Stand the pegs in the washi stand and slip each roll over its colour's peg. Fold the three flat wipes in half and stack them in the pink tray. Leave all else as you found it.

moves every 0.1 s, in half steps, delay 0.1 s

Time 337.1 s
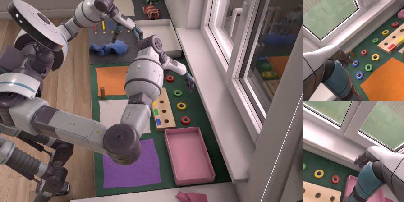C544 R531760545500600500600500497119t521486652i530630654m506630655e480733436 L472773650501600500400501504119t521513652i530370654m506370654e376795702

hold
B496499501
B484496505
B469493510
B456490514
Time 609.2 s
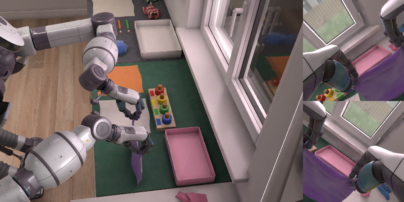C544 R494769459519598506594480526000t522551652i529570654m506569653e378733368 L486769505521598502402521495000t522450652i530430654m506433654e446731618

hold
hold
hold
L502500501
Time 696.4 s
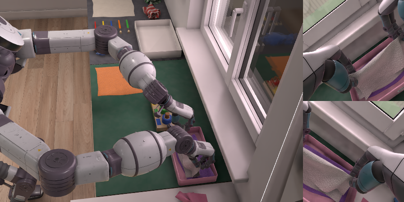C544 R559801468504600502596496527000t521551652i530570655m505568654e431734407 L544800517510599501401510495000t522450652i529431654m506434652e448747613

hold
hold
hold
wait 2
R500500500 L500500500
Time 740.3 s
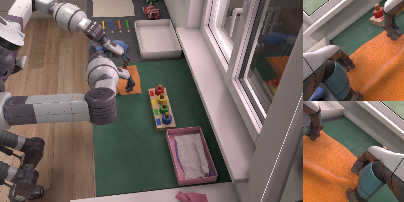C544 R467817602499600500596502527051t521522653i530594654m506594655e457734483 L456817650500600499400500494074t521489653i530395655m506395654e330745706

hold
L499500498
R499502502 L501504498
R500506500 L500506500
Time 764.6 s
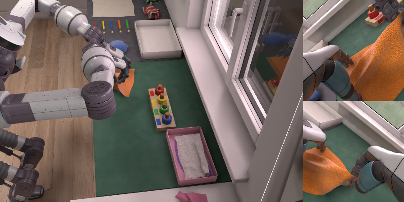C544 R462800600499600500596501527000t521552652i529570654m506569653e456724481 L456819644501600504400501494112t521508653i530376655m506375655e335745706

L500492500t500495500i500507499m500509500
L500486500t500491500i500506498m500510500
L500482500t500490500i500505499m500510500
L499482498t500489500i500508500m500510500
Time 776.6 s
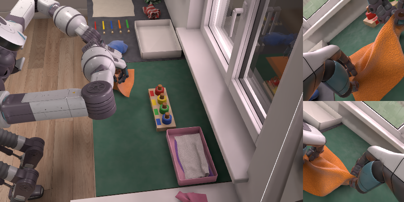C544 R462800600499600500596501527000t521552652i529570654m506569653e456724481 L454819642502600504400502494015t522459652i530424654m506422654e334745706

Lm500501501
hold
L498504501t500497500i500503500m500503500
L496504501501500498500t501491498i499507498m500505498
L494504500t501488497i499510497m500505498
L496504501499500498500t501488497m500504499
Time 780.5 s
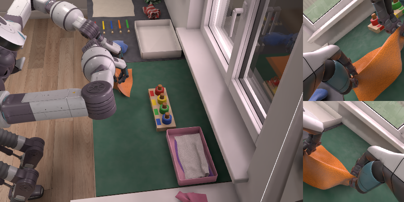C544 R462800600499600500596501527000t521552652i529570654m506569653e456724481 L453808645503600502400504494000t523452651i530432654m506431654e329743706

L502480507498500501500
L500480508
L500480506499500502500
L502480507499500502500
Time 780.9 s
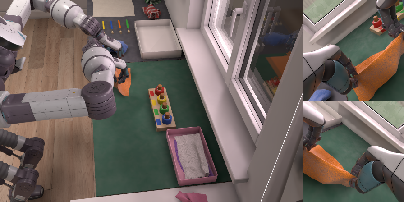C544 R462800600499600500596501527000t521552652i529570654m506569653e456724481 L453804646502600501400502494000t523452651i530432654m506431654e328742706

L504482507498500501500
L502484507498500501500
hold
hold
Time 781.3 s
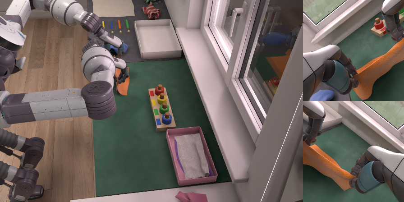C544 R462800600499600500596501527000t521552652i529570654m506569653e456724481 L454800648501600500400501494000t523452651i530432654m506431653e327742706

hold
L500500500
hold
hold
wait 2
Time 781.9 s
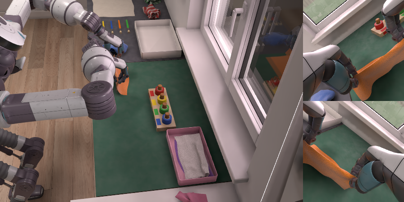C544 R462800600499600500596501527000t521552652i529570654m506569653e456724481 L454800648501600500400501494000t523452651i530432654m506431653e327742706

hold
hold
hold
hold
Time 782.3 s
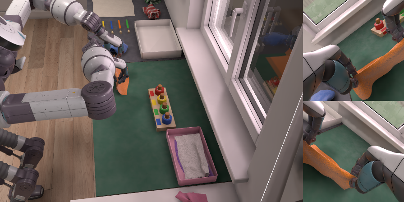C544 R462800600499600500596501527000t521552652i529570654m506569653e456724481 L454800648501600500400501494000t523452651i530432654m506431653e327742706

hold
hold
hold
hold
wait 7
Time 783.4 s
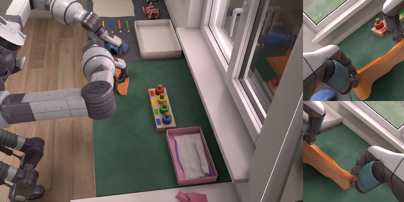C544 R462800600499600500596501527000t521552652i529570654m506569653e456724481 L454800648501600500400501494000t523452651i530432654m506431653e327742706

hold
hold
hold
hold
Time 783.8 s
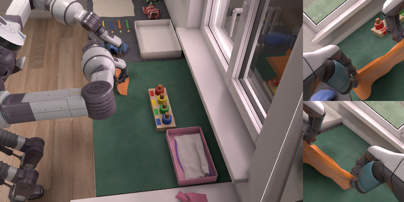C544 R462800600499600500596501527000t521552652i529570654m506569653e456724481 L454800648501600500400501494000t523452651i530432654m506431653e327742706

hold
hold
hold
hold
hold
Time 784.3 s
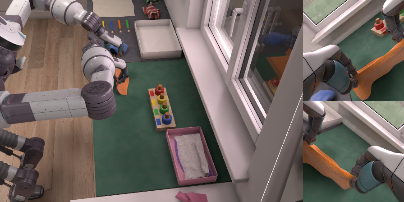C544 R462800600499600500596501527000t521552652i529570654m506569653e456724481 L454800648501600500400501494000t523452651i530432654m506431653e327742706

hold
hold
hold
hold
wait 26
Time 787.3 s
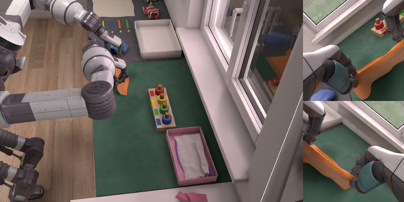C544 R462800600499600500596501527000t521552652i529570654m506569653e456724481 L454800648501600500400501494000t523452651i530432654m506431653e327742706

hold
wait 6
R500498500 L500498500
R502490499 L502490499
R505480497 L504480499
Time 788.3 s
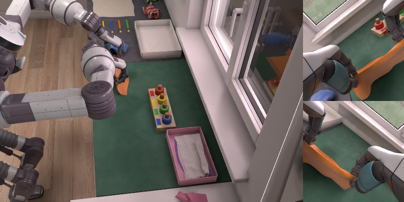C544 R462799600499600500596501527000t521552652i529570654m506569653e456724481 L454800648501600500400501494000t523452651i530432654m506431653e328742706

R509466497 L509466499
R514454496501500498500 L513454498
R519442491e493464483 L517442491e513500500
R522438482501500498500e491462474 L522436484
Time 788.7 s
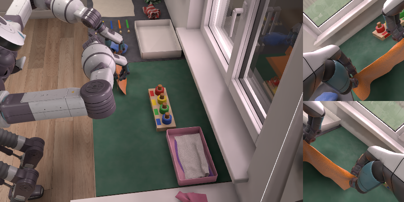C544 R464791600500600500596500527000t521552652i529570654m506569653e455719478 L456792647501600500400501494000t523452651i530432654m506431653e331742706

R526444464e491468455 L527446466499500502500
R528460448 L530460449
R534478435 L532478437
R534488431 L532486430
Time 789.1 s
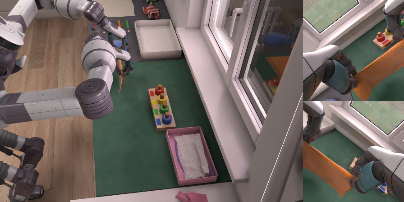C544 R470781591501600500596499527000t521552652i529570654m506569653e453715467 L462781639501600499400501494000t523452651i530432654m506431653e344743706

R530494430e488502429 L530494428
R528494429e484496428 L530494430e577502486
R530494430e482498428 L530494430
R530494430e482504430 L530494430
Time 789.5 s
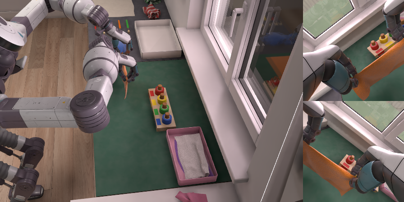C544 R477779576501600500596499527000t521552652i529570654m506569653e450715451 L468779624501600499400501494000t523452651i530432654m506431653e361744702

R530496428e481508433 L530496430
R532494430e478504435 L532494430
R530494430e476506434 L530496430
R530494430e474508434 L528494429
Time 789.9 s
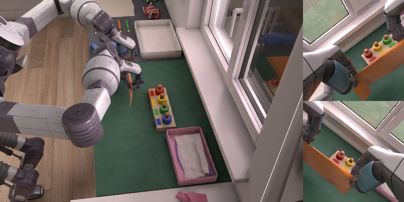C544 R483778561500600500596500527000t521552652i529570654m506569653e446716436 L475778609501600500400501494000t523452651i530432654m506431653e379745696

R530494430e473508437 L528494429
R530494430e472506441 L530494430
R530494430e470506441 L530494430
R530494430e469504444 L530494430
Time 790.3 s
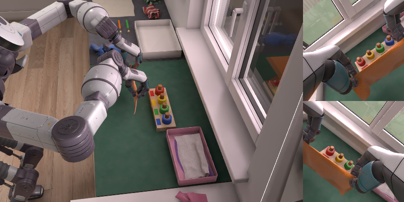C544 R490776546500600500596499528000t521552652i529570654m506569653e440718423 L481777594501600500400500494000t523452651i530432654m506431653e395744688

R529494427 L530494430499500498500
R528494429 L528496429
R528494429 L528494429
R528496429e467508452 L528496429
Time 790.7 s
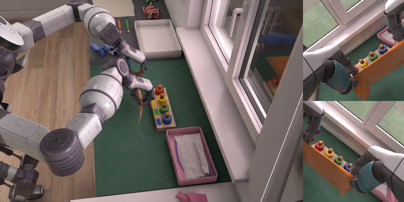C544 R496775531500600500596499528000t521552652i529570654m506569653e433720412 L487776578501600499400501494000t523452651i530432654m506431653e409745677

R527498427e464504453 L526498429
R527498427e463508455 L524498428e555490444
R524500428e465514456 L522498427500500500500
R524498428e465512458 L523498425
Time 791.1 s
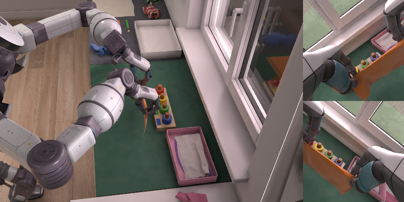C544 R502775515500600500596500528000t521552652i529570654m506569653e425722402 L493775563501600499400501494000t523452651i530432654m506431653e422743665

R523502425e464512460 L522502427
R525500426e464508462 L524500428
R524500428 L524500428
R522500427 L522500427
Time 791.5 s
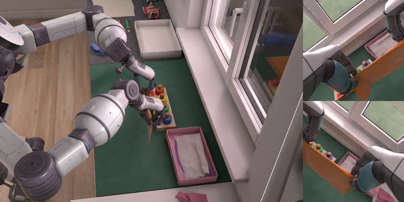C544 R507775499500600501596499528000t521552652i529570654m506569653e418724394 L498775547501600500400501494000t523452651i530432654m506431653e432742652

R522500427 L522502427
R522500427e467508471 L523502425
R524500428e470504474 L522500427e533492435
R525498426499500498500e474508475 L522500427e531490432
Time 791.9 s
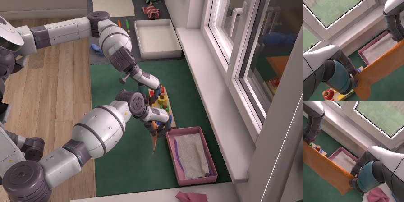C544 R512775484500600501596500527000t521552652i529570654m506569653e411727388 L503775531501600500400501494000t523452651i530432654m506431653e440742637

R522498427e470508480 L522496429e527492433
R521502431 L521502431e524498434
R521500439 L520500441e519496443
R515502450 L517502453e514498454
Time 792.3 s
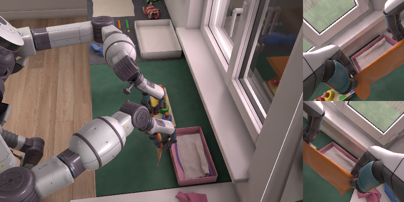C544 R517775468501600500596499528000t521552652i529570654m506569653e406728383 L508775516501600500400501494000t523452651i530432654m506431653e445741623

R511500466 L512500468e510498467
R506498479 L506498479
R503500490 L501500490
L501498496
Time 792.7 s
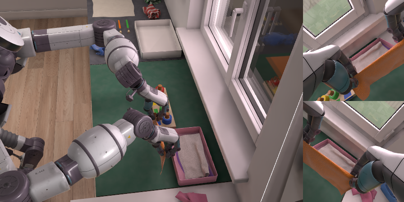C544 R519775462501600500596499528000t521552652i529571654m506569653e405729382 L510775510501600500400501494000t523452651i530432654m506431653e447740618

hold
hold
hold
hold
hold
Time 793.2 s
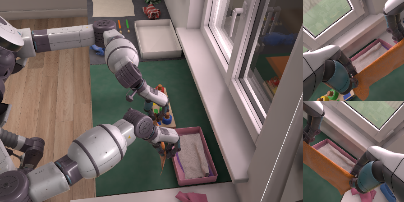C544 R519775462501600500596499528000t521552652i529570654m506569653e405729382 L511775510502600500400502494000t522452651i530432654m506431653e447741618

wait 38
R508500500 L508500502
R518500501 L518500503
R526502504 L526500504
R530502505 L530500505
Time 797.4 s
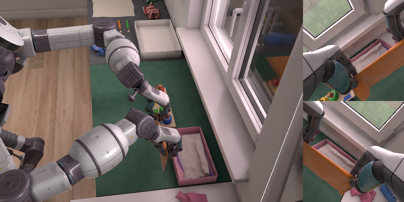C544 R522775462501600500596499527000t521552652i529570654m506569653e407729384 L514775510501600500400501494000t522452651i530432654m506431653e447741617

R530500505501500498500 L529500507501500498500
R530500503 L529500507
R530502503e519494512 L530500505e502494494
R532502504501500498500 L530500505
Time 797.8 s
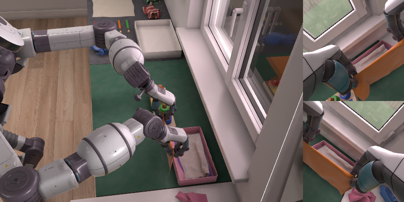C544 R529775463502600501596498527000t521552652i529571654m506569653e411729387 L520775511502600500400502494000t522452651i530432654m506431653e447741616

R530500505 L529498507501500498500
R530502505501500498500 L530498505
R530500505 L530500505
R530502503501500498500 L528502504499500498500
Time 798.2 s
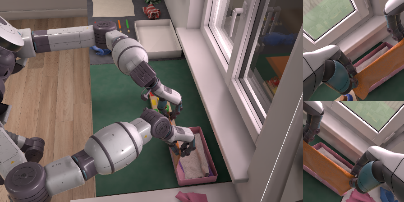C544 R536775464502600501596497528000t521552652i529571654m506569653e416729391 L527775513502600500400502494000t522452651i530432654m506431653e448740614

R529508502 L528508504499500496500
R524514503501500496500 L524516505
R520522504 L519522506501500496500
R514526502e506504506 L514526502e500506500
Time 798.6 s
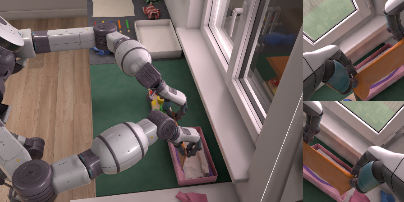C544 R541778465504600502596496528000t521552652i529571654m506569653e419731393 L532778514505600501400505494000t522452651i530432654m506431653e448742614

R510528501499500496500 L510528501
R508528500 L508528502499500496500
R506532500501500496500 L508530502
R508530502 L508530502
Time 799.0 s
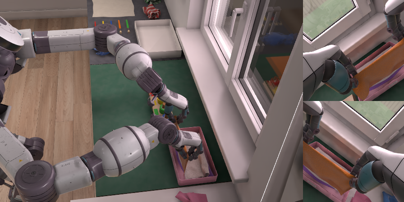C544 R543784465506600502596493528000t521552652i529571654m506569653e420733394 L534784514507600500400507494000t522452651i530432654m506431653e448745614

R512530502501500496500 L510528501501500498500
R514526502 L514526502501500496500
R514522502501500498500 L516522503
R514518502501500498500 L513518504499500498500
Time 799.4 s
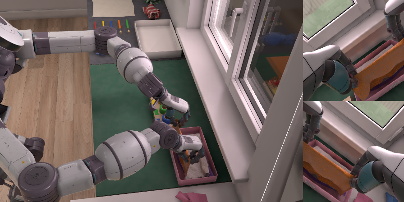C544 R546790466508600502596492528000t521552652i529571654m506569653e421735395 L537789514508600501400508494000t522452651i530432654m506431653e448748613

R508510500 L508510502
L502504501501500498500
hold
hold
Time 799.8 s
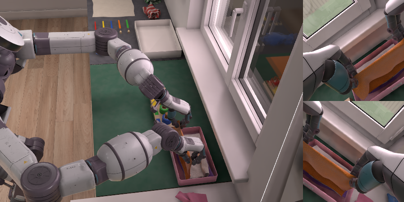C544 R547791466508600503596491527000t521552652i529571654m506569653e421736395 L538791514509600501401509494000t522452651i530432654m506431653e448749613

hold
hold
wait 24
R500506500501500498500 L498506499
R498510499501500496500e495498496 L498510499501500498500e499500504
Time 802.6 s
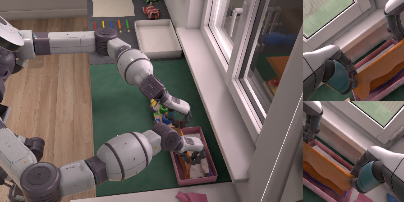C544 R547791466509600503596491527000t521552652i529571654m506569653e421736395 L538791514509600501401509494000t522452651i530432654m506431653e448750613

R498514499501500496500 L498514499499500496500e498502506
R498512499501500496500 L498512499499500496500
R500512500501500496500 L500514500499500496500
R502514501 L504512499
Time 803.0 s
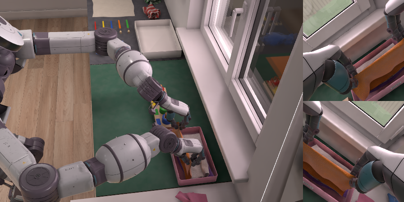C544 R547794466512599503595488527000t521552652i529571654m506569653e420737394 L538794514512599501401512495000t522452651i530432654m506431653e448751614

R506512502501500498500 L506512500501500498500
R508510502501500496500 L508510500501500496500
R508508500 L508510502
R508510500501500498500 L508510502499500498500
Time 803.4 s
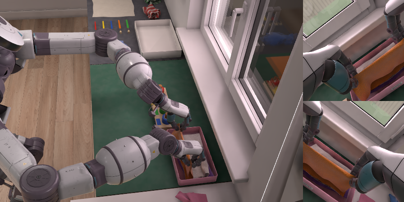C544 R548796466514599504595486527000t521552652i529571654m506569653e421738394 L539796514514599501401514495000t522452651i530432654m506431653e448752614

R510510503501500498500 L508510502499500498500
R508510502501500496500 L508510502501500496500
R504506499 L506506502
hold
